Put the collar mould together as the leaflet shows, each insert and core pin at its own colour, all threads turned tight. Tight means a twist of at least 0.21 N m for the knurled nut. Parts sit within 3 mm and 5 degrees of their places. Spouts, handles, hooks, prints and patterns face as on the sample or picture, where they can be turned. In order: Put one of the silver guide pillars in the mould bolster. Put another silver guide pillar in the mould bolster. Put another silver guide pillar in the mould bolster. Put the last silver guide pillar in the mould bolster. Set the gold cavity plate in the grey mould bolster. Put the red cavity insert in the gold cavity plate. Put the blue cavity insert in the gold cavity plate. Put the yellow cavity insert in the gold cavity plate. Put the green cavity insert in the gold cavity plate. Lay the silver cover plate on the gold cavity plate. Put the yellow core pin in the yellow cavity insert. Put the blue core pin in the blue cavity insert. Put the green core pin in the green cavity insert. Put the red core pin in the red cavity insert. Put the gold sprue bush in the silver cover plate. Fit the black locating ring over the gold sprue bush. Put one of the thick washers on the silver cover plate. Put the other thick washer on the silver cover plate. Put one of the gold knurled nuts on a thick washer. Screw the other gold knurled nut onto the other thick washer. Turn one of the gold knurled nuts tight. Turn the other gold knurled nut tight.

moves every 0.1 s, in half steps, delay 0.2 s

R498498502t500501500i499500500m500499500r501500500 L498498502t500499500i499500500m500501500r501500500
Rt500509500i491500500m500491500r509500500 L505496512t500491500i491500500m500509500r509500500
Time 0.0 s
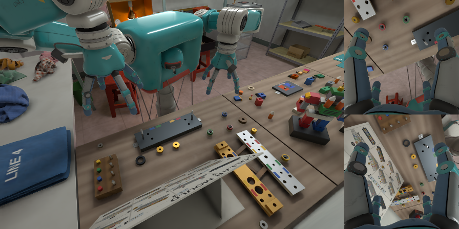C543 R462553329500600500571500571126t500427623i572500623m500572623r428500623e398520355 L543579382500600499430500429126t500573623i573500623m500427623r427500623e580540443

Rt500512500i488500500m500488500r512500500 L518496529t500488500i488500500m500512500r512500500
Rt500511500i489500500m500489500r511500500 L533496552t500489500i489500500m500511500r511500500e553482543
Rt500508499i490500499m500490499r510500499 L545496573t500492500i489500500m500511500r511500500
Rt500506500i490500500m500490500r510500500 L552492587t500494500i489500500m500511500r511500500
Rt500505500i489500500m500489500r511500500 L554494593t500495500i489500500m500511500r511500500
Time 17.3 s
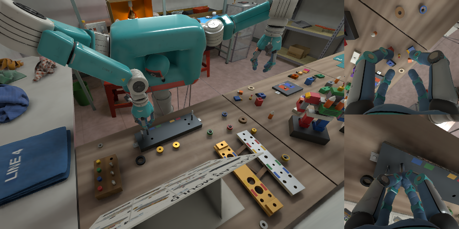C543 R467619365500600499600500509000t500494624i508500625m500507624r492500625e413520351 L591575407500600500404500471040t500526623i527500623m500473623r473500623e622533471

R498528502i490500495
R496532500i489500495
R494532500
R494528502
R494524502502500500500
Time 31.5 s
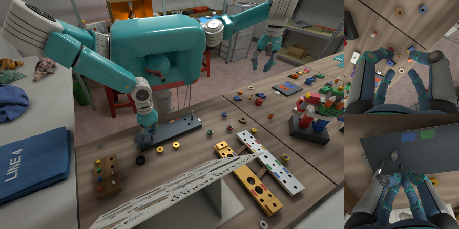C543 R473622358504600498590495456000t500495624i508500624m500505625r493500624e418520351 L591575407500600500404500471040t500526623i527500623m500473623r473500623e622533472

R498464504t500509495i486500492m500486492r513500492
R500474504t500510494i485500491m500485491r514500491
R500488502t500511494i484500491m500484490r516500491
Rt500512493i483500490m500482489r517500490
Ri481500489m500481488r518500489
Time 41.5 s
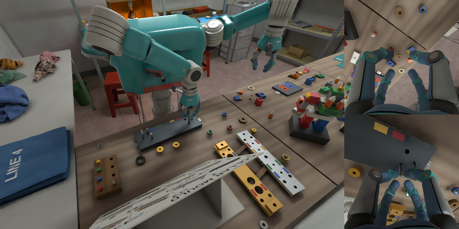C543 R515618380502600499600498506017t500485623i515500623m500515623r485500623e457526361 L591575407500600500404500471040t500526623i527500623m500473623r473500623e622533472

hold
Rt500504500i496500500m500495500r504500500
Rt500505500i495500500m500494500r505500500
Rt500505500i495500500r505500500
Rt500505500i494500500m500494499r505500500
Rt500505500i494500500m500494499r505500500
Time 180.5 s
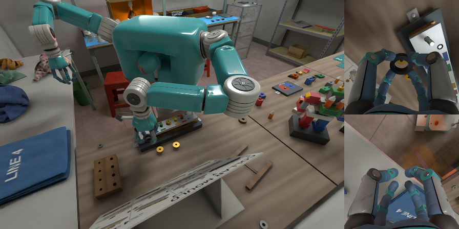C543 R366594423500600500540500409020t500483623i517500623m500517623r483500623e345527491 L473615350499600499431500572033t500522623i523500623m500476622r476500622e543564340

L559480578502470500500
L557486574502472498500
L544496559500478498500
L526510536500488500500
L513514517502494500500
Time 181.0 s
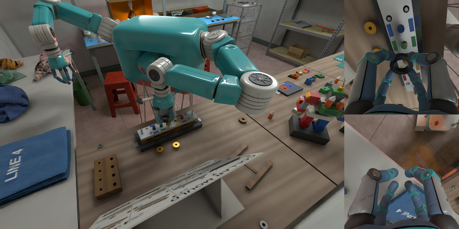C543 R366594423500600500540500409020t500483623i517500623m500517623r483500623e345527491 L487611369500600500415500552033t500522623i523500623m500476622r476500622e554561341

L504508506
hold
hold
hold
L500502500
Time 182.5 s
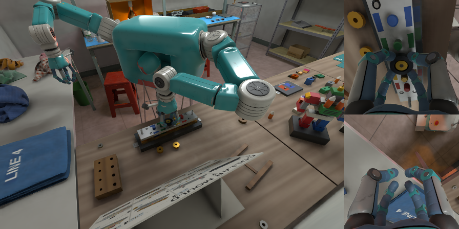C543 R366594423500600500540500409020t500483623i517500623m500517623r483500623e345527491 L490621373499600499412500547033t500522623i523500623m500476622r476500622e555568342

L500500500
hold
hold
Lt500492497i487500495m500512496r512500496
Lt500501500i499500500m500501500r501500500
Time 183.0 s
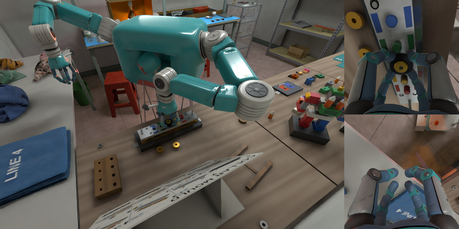C543 R366594423500600500540500409020t500483623i517500623m500517623r483500623e345527491 L490622373499600498412500547033t500522623i523500623m500476622r476500622e555569342

Lt500502500i501500500m500499500r499500500
Lt500502500i502500500m500497500r497500500
Lt500503500i503500500m500496500r496500500
Lt500505500i505500500m500495500r495500500
Lt500506500i506500500m500495500r494500501
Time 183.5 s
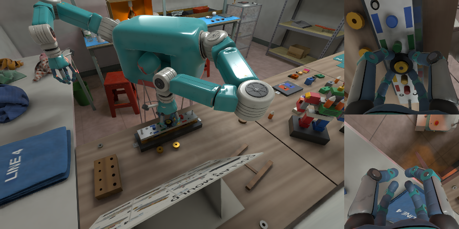C543 R366594423500600500540500409020t500483623i517500623m500517623r483500623e345527491 L490622373499600498412500547037t500525623i525500623m500474623r474500622e555569342

Lt500506500i506500500m500495500r494500501
Lt500505500i505500500m500495501r494500501
Li502500500r493500501
Lt500497500i495500499m500503500r502500500
Lt500489497i484500495m500514496r513500496
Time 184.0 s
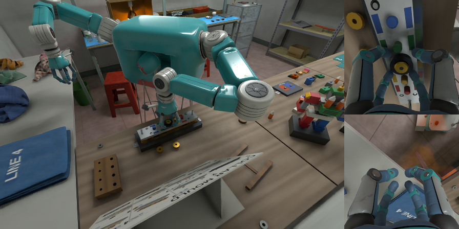C543 R366594423500600500540500409020t500483623i517500623m500517623r483500623e345527491 L490622373499600498412500547050t500532623i532500623m500469623r471500622e555569342

Lt500483495i476500491m500523492r523500492
Lt500502501i504500501m500498501r497500501
Li508500503m500493503r493500503
L502486500t500499500i496500500m500504499r504500500
L504470500t500489496i483500494m500516494r515500494
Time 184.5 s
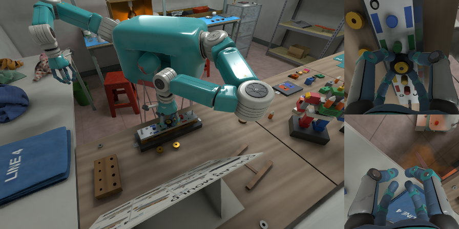C543 R366594423500600500540500409020t500483623i517500623m500517623r483500623e345527491 L490622373499600498412500547038t500526622i525500621m500475622r475500621e555569342

L521462487t500483493i475500489m500525489r524500489
L550468465500498500500t500486495i480500491r520500491
L575480449500496500500t500507504i508500505m500492505r492500505
L589492444500496500500t500511506i516500508m500484508r485500508
L593500448m500485507r485500507
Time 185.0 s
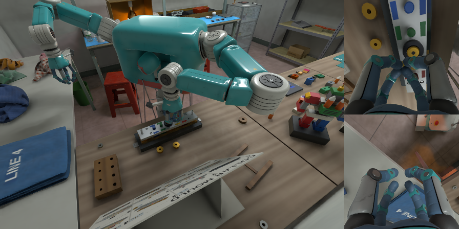C543 R366594423500600500540500409020t500483623i517500623m500517623r483500623e345527491 L498615368499600498411500546006t500512617i507500615m500492615r493500615e563564343

L595502450500496500500r492500503
L595504452498496498500
L595504452498496498500i502500501
L595504454500496500500
L597504456500496500500
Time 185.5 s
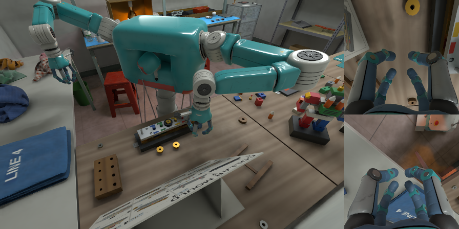C543 R366594423500600500540500409020t500483623i517500623m500517623r483500623e345527491 L524616353500600497410501543034t500524623i523500623m500477623r477500623e593554358

L597504454498496498500
L595504452498496498500
L595504450500496500500
L595504450500496500500
L591506444
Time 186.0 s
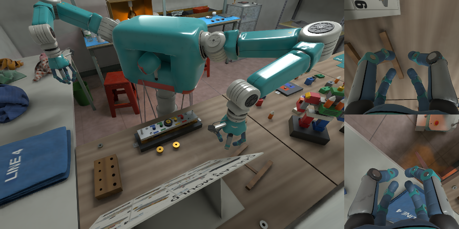C543 R366594423500600500540500409020t500483623i517500623m500517623r483500623e345527491 L551618340500600497408502539034t500524623i524500623m500476623r476500623e608542377

L582508435498498498500
L567508422498496498500
L548510409500496498500
L522512400500496498500e474548442
L495512396498496498500e462548432
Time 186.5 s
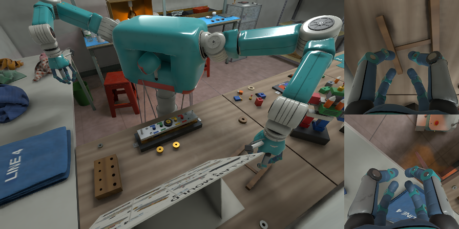C543 R366594423500600500540500409020t500483623i517500623m500517623r483500623e345527491 L572620324501600496407502536034t500524623i524500623m500476623r476500623e610540381

L475510397e451554429
L464512402498496498500e439554426
L460516406e429550430
L460520410498496498500
L467524430
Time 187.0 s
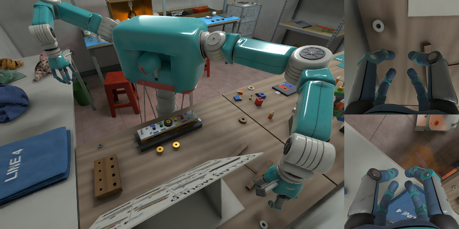C543 R366594423500600500540500409020t500483623i517500623m500517623r483500623e345527491 L570624296502600496406503533034t500524623i524500623m500476623r476500623e598554362

L481526457498498500500
L493520480
L500508496
hold
hold
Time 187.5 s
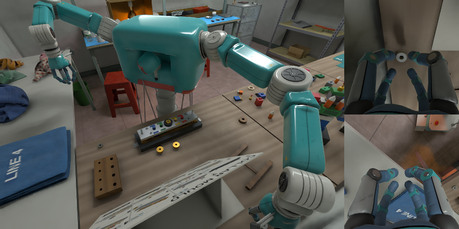C543 R366594423500600500540500409020t500483623i517500623m500517623r483500623e345527491 L563631280502600496405503531034t500524623i524500623m500476623r476500623e582563350

L500498500
hold
hold
L500510500
L502524500
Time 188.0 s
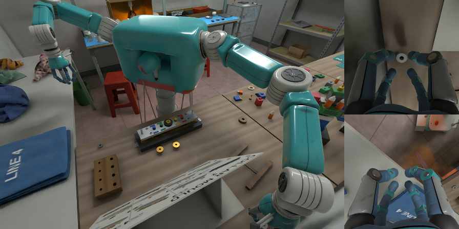C543 R366594423500600500540500409020t500483623i517500623m500517623r483500623e345527491 L563631280502600496405503531034t500524623i524500623m500476623r476500623e582564350

L502526500
L502518500
L500508502
hold
hold
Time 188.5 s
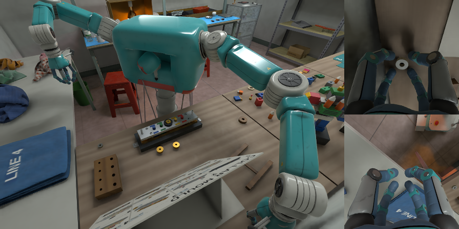C543 R366594423500600500540500409020t500483623i517500623m500517623r483500623e345527491 L563636280502600496405503531034t500524623i524500623m500476623r476500623e581566350

Lt500497500i495500500m500504500r503500500
Lt500489500i489500500m500511500r511500500
Lt500496499i493500497m500506498r506500498
Lt500492497i487500494m500513495r513500495
L502496500t500489495i483500491m500517492r517500492
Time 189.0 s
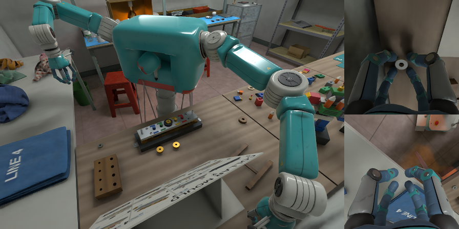C543 R366594423500600500540500409020t500483623i517500623m500517623r483500623e345527491 L563636280502600496405503531023t500518623i518500624m500482623r481500623e581566350

L504480504i485500493m500515493r515500493
L511460513m500513494
L524446535i488500494
L542438553
L551440569
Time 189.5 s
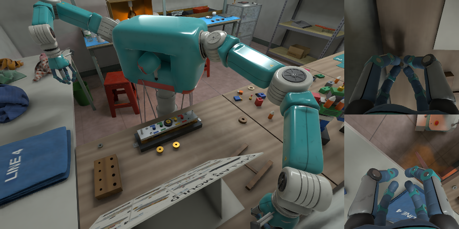C543 R366594423500600500540500409020t500483623i517500623m500517623r483500623e345527491 L564633281502600495405504531012t500514622i512500621m500488621r487500621e583564351

L551444577
L536450586
L518458595
L498468600
L483478603
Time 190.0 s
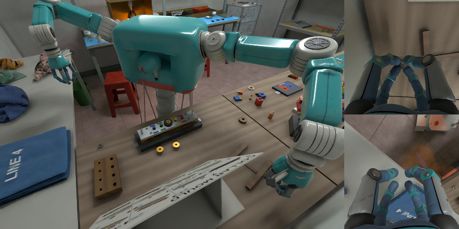C543 R366594423500600500540500409020t500483623i517500623m500517623r483500623e345527490 L575618300502600495405504531012t500514622i512500621m500488621r487500621e603549367

L467486602
L456492597
L444492588
L431486577
L415476552
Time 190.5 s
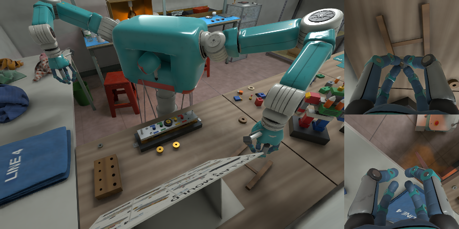C543 R366594423500600500540500409020t500483623i517500623m500517623r483500623e345527490 L568613330503600495405504531012t500514622i512500621m500488621r487500621e610536384

L405470524
L403466492
L408462470e453544417
L411460456e440538416
L415460449e429532418
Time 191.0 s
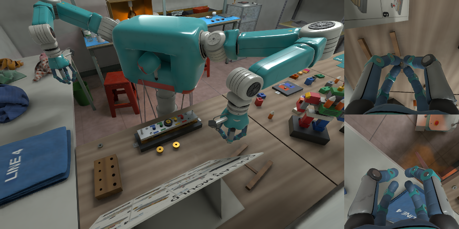C543 R366594423500600500540500409020t500483623i517500623m500517623r483500623e345527491 L546607338502600495405504531012t500514622i512500621m500488621r487500621e607541375

L421464449
L427466455
L444472466
L464482476
L483490489
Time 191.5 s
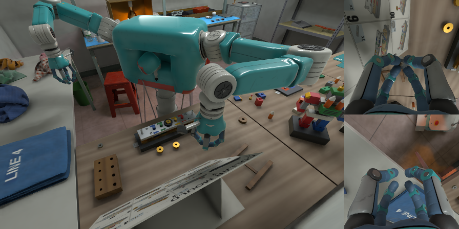C543 R366594423500600500540500409020t500483623i517500623m500517623r483500623e345527491 L521596324502600496405503531012t500514622i512500621m500488621r487500621e589548355

Li488501493m499510494r512501494
hold
hold
hold
Li488501493r512501494 B500500501
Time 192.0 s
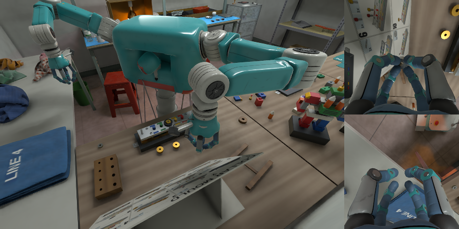C543 R366594423500600500540500409020t500483623i517500623m500517623r483500623e345527491 L518594321502600495405503531012t500514622i512500621m500488621r487500621e583549351

Li488501493r512501494 B498500507
Li488501493r512501494 B495500520
Li488501493r512501494 B492500535
R502496502 L504496504t500491495i488501493r512501494 B488501548
Li488501493m499510495r512502494 B486502558
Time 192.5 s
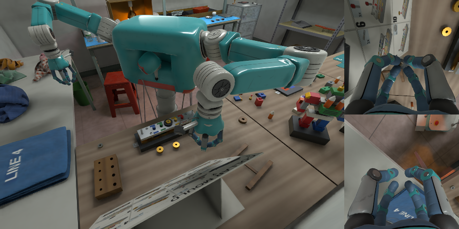C543 R367594420500600500544500410020t500483623i517500623m500517623r483500623e344527488 L523595324502600495404503527012t500514622i512500621m500488621r487500621e586549355

R502498498 Li488502493m499510495r512502494 B484503569
L502498500i488502493m499510494r512502494 B483504577
Lt500492496i488502493m499510494r512502494 B482506583
L500498502500498498500i488502493m499511494r512502494 B483507587
L500498500i488502493m499510494r512502494 B484509589
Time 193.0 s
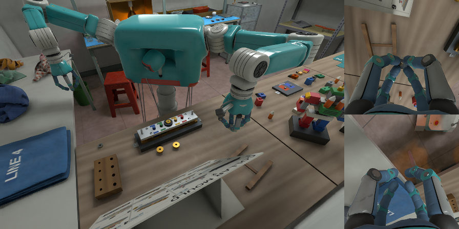C543 R378594406500600500561500420020t500483623i517500623m500517623r483500623e341526469 L549594343503600496400503508012t500514621i512500621m500488621r487500621e604549384

L502498498500500500500i487502493m499510494r512502494 B485510583
Li487502493m499510494r512502494 B486512572
Li487502493m499510494r512502494 B489514558
Li488502493m499510494r512502494 B492516543
L500500498i488502493m499510494r512502494
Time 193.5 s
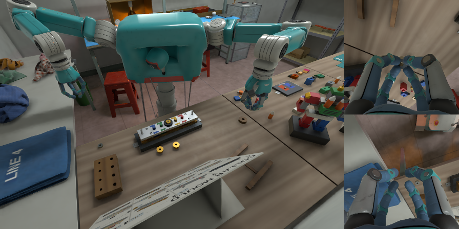C543 R391594392500600500576500434020t500483623i517500623m500517623r483500623e343526444 L572594365504600497401504487012t500514621i512500621m500488621r487500621e618549420

R498498502 L496498498i487502492m499510494r512502494
Li487502492m499510494r512502494
Li487502492m499510494r512502494
L500496502i487502492m499510494r512502494
Li487502492m499510494r512502494
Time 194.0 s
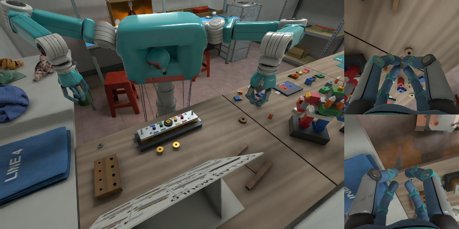C543 R397594386500600500580500440020t500483623i517500623m500517623r483500623e345527434 L579595373505600497402504480012t500514621i512500621m500488621r487500621e621549431

Li487502492m499510494r512502494
R498498502 Li487502492m499510494r512502494
Li487502492m499510494r512502494
Li487502492m499510494r512502494
L496498502i487502492m499510494r512502494 B500500500
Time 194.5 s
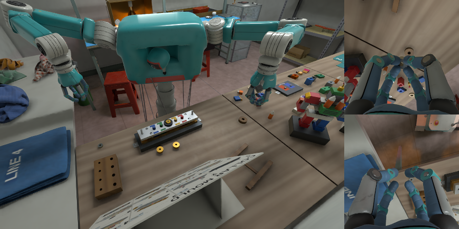C543 R397594386500600500580500441020t500483623i517500623m500517623r483500623e345527434 L579594373504600497402504479012t500514621i512500621m500488621r487500621e621549431

L478502507i487502492m499510494r512502494
L458506509i487502492m499511494r512502494
R500496504 L433508522i487502492m499511494r512502494
R500496504 L414512528i487502492m499510494r512502494
R502498498 L405516524i487502492m499510494r512502494
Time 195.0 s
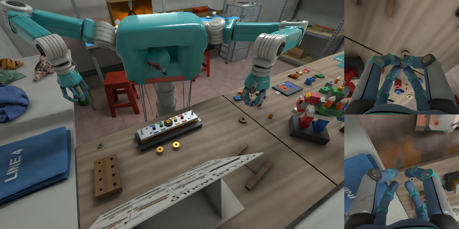C543 R396594386500600500580500440020t500483623i517500623m500517623r483500623e345527434 L572596373505600497402504480012t500514621i512500621m500488621r487500621e620550428

L401516524t500493496i487502492m499511494r512502494
L400516529i487502492m499511494r511502494
L398516529i487502492m499511494r511502494
R498498502 L398516527i487502492m499510494r511502494
R498498502 L401520524i487502492m499510494r511502495
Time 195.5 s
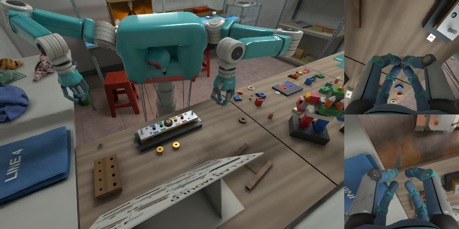C543 R397594386500600500580500440020t500483623i517500623m500517623r483500623e345526434 L545601381505600497402504480012t500514621i512500621m500488621r487500621e609554415

L405524524i487502492m498510494r511502495
L417526521i487502492m498511494r511502495
L447526513i487502492m498511494r512502494
L474524508i487502492m498510494r512502494
L492514505i487502492m498510494r512502494
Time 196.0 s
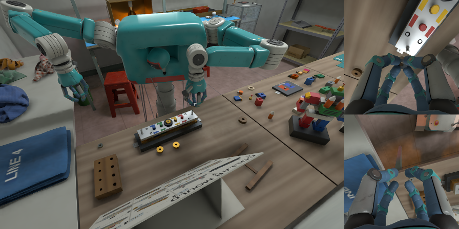C543 R397594386500600500580500440020t500483623i517500623m500517623r483500623e345527434 L522607387505600497402504479012t500514621i512500621m500488621r487500621e590560401

Li487502492m498511494r512502494
R498498502 Li487502492m498511494r512502494
Li487502492m498511494r512502494
L500498502498500498500i487502492m498511494r512502494
L498500502493500490500i487502492m498511494r512502494
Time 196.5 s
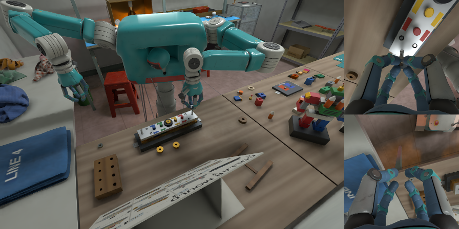C543 R397594386500600500580500440020t500483623i517500623m500517623r483500623e345527434 L518611387504600497402504479012t500514621i512500621m500488621r487500621e587562399

L498502502489500483500t500493497i487502492m498511494r512502494e473480486
L496502502487500481500i487502492m498511494r512502494e469466484
L498502502487500481500i487502492m498511494r512502494e463462484
L498502504487500481500i487502492m498510494r512502494
L498502504487500481500i487502492m498510494r512502494e457470487
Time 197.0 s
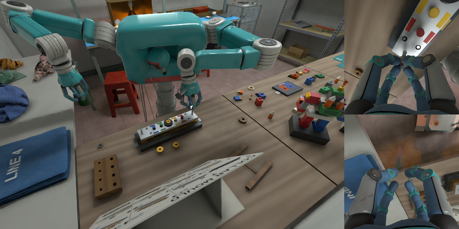C543 R397594386500600500580500441020t500483623i517500623m500517623r483500623e345527434 L518612387515598490403512479012t500514621i512500621m500488621r487500621e583558397

Re500496498 L498502504487500479500i487502492m498510494r512502494e453458485
L498502504489500481500i487502492m498510494r512502494e457460491
Re502494498 L500500502493500490500i487502492m498510494r512502494
Li487502492m498510494r512502494
Li487502492m498510494r512502494
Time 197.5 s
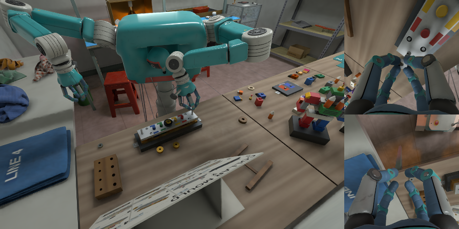C543 R396594386500600500580500440020t500483623i517500623m500517623r483500623e345526434 L518613388534591478407528476012t500514622i512500621m500488621r487500621e571548393

L498494500i487502492m498510494r512502494
L498498502i487502492m498510494r512502494
L498504500i487502492m498510494r512502494
L498508500498498498500i487502492m498510494r512502494
L498510502i487502492m498510494r512502494
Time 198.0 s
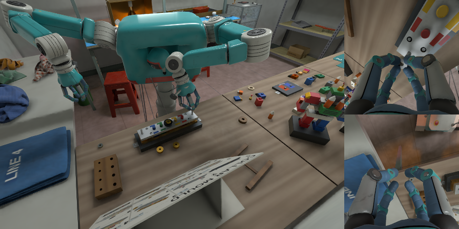C543 R397594386500600500580500441020t500483623i517500623m500517623r483500623e345527434 L518613388534591478407528476012t500514622i512500621m500488621r487500621e570549393

L498510502500500500500i487502492m498510494r512502494
L500510502i487502492m498510494r512502494
L500508500i487502492m498510494r512502494
Li487502492m498510494r512502494
Li487502492m498510494r512502494
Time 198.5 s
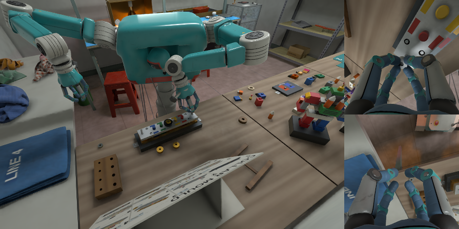C543 R397594386500600500580500441020t500483623i517500623m500517623r483500623e345527434 L518616388534591477407529475012t500514622i512500621m500488621r487500621e569551393

Li487502492m498510494r512502494
Li487502492m498510494r512502494
L500498502500500502500i487502492m498510494r512502494
L502504500502500506500i487502492m498510494r512502494
L502508500505500510500i487502492m498510494r512502494
L502510500507500512500i487502492m498510494r512502494
L502510500509500511500i487502492m498510494r512502494
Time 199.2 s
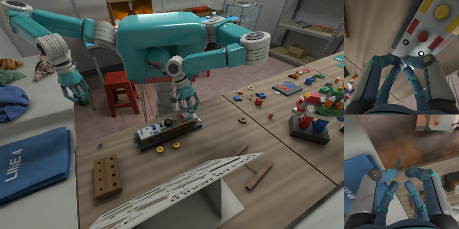C543 R397594386500600500580500441020t500483623i517500623m500517623r483500623e345527434 L518618388533592478407527476012t500514622i512500621m500488621r487500621e571552393

L500506500507500510500i487502492m498510494r512502494
L500504500505500508500i487502492m498510494r512502494
Li487502492m498510494r512502494
Li487502492m498510494r512502494
Li487502492m498510494r512502494
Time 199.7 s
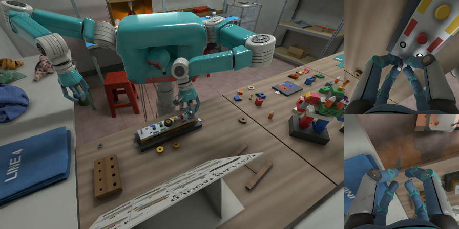C543 R397594386500600500580500441020t500483623i517500623m500517623r483500623e345527434 L518620387524596484405520477012t500514622i512500621m500488621r487500621e576554395

Li487502492m498510494r512502494
Rt500495500i505500500m500505500r495500500 Lt500495497i491502494m498507496r509502496
Rt500491500i509500500m500509500r491500500 Lt500498499i497501498m499502499r503501499
Lt500501500i501500500m500499500r499500500
Lt500502500i502500500m500497500r498500500
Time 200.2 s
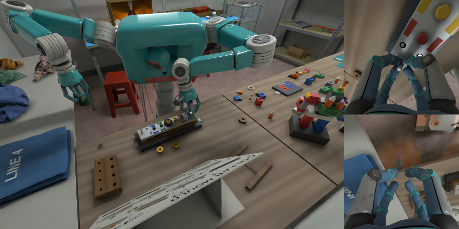C543 R397594386500600500580500441022t500482623i517500623m500517623r482500623e345527434 L518621387523596484405519477012t500514622i512500621m500488621r487500621e576555395

Lt500504500i504500500m500496500r497500499
Lt500504500i505500500m500495500r496500499
Lr497500500
Lt500503501i505500501m500495501r496500501
R502500498 L502494502t500503501i505500502m500495501r497500502
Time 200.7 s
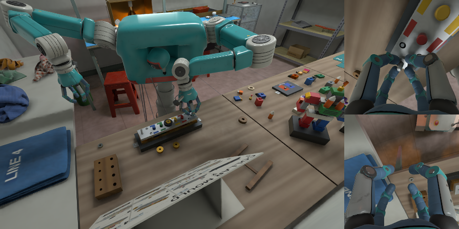C543 R397594386500600500580500441038t500474623i525500623m500526623r474500623e345527434 L518621387523596484405519477020t500518622i515500621m500485621r483500621e576555395

R507510488 L504476502m500496501r497500501
R514524475 L512458505502500502500t500502501i503500501m500497501r498500501
R523540458e528488438 L539448514504500506500r498500501e551462521
R532554444 L570446522507500508500
R536562438 L588452526507502510500
